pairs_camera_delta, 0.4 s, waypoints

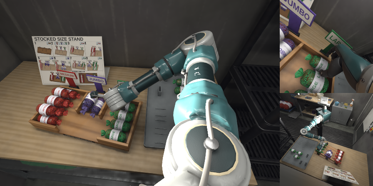R -72 47 718, 3 56 82, 22 -81 54, 40, tips 15 8 124, 15 83 126, 6 45 62, -11 43 56, -22 42 51. Base. Head -55 48. Camera 1475, 0 -67 -75

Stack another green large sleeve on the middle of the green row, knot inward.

position x=+10 y=-25 z=-40 rotation rx=-2.5 ry=-9.3 rz=-9.8 grip=+3 thumb thumb_x=+0 thumb_y=-1 thumb_z=+0 index index_x=+0 index_y=+3 index_z=+0 middle middle_x=+0 middle_y=-2 middle_z=+7 ring ring_x=+0 ring_y=-2 ring_z=+4 little little_x=+0 little_y=-1 little_z=+3 | base forward=+0 left=+0 turn_left=+0.0 | head pan=+0.1 tilt=+0.0
